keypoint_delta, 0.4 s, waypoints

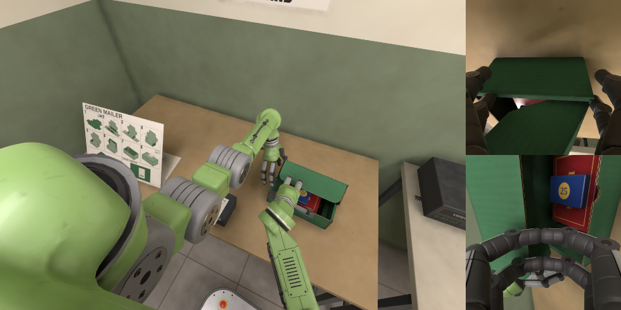R 214 655 386, 41 57 71, -28 82 -50, 0, tips 19 -7 130, 18 4 130, -18 5 130, -18 -6 130. L 188 733 509, 23 93 -29, 59 11 80, 120, tips 18 68 147, 18 -68 146, -18 -70 146, -18 66 147. Base. Camera 814, 0 77 64, 100 0 0

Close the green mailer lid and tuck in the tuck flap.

R489456481496513492492518485t500500499i500499499m500497498r500503498 L500509496503498508498502501t500500500i500500500m500523504r500492502 B500500500
